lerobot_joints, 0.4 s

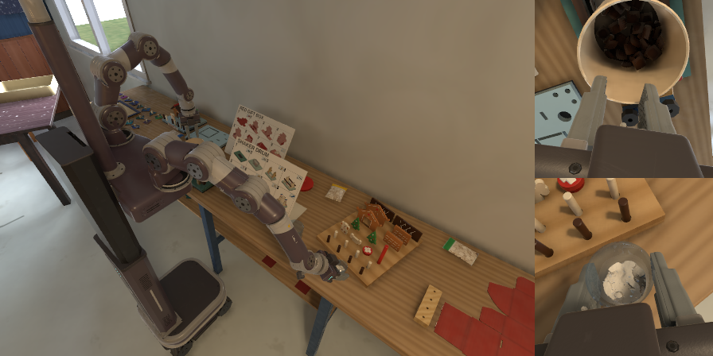R joints 76 82 19 45 -84 -33 47, 321 -750 88, 64 -37 -67, -50 -86 0, 49. L joints 1 21 38 97 1 24 -120, 413 189 233, -1 0 -100, -88 48 1, 33. Torso joints 919. Base. Camera -258 -895 993, 57 49 -65, 65 -76 0
{"right_j1.pos": 76.4, "right_j2.pos": 81.9, "right_j3.pos": 19.4, "right_j4.pos": 45.1, "right_j5.pos": -83.5, "right_j6.pos": -32.7, "right_j7.pos": 47.4, "right_grip.pos": 52, "left_j1.pos": 1.4, "left_j2.pos": 21.3, "left_j3.pos": 38.0, "left_j4.pos": 97.4, "left_j5.pos": 0.7, "left_j6.pos": 23.7, "left_j7.pos": -120.4, "left_grip.pos": 35, "t1.pos": 919.0, "forward.pos": 0.0, "left.pos": 0.0, "turn_left.pos": 0.0}

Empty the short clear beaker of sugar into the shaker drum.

{"right_j1.pos": 76.3, "right_j2.pos": 82.2, "right_j3.pos": 19.2, "right_j4.pos": 44.9, "right_j5.pos": -83.7, "right_j6.pos": -32.7, "right_j7.pos": 47.7, "right_grip.pos": 48, "left_j1.pos": 1.3, "left_j2.pos": 21.4, "left_j3.pos": 38.0, "left_j4.pos": 97.3, "left_j5.pos": 0.7, "left_j6.pos": 23.8, "left_j7.pos": -120.3, "left_grip.pos": 35, "t1.pos": 919.0, "forward.pos": -33.7, "left.pos": 74.4, "turn_left.pos": -0.3}
